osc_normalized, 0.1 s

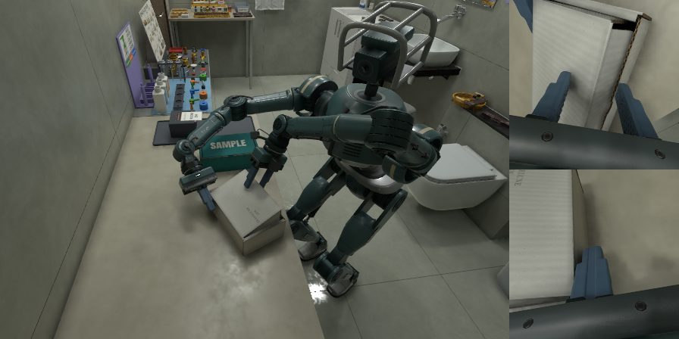R 596 -59 853, -1 85 -52, 100 2 0, 0. L 452 -28 906, 49 -1 -87, -87 1 -49, 53. Base. Camera 822 517 1525, -43 -63 -65, -84 54 2

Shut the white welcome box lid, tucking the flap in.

[0.000, 0.000, 0.000, 0.000, 0.000, 0.000, 0.99, -0.021, 0.001, -0.034, -0.007, 0.070, 0.000, -0.13, 0.000, 0.000, 0.000]
